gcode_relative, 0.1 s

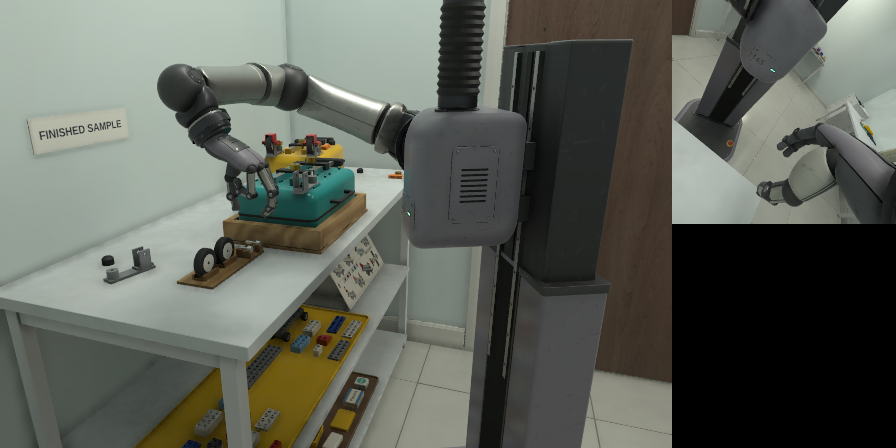R 379 34 946, -1 -5 -100, -87 50 -1, 45, tips 13 10 105, 20 68 106, 5 68 105, -9 34 55. Base. Camera 305 774 1153, -7 -95 -31, -100 8 -1

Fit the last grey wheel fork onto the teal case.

G91 G1 X11.6 Y-9.5 Z-4.7 A0.0 B-0.2 C-8.6 S45.3
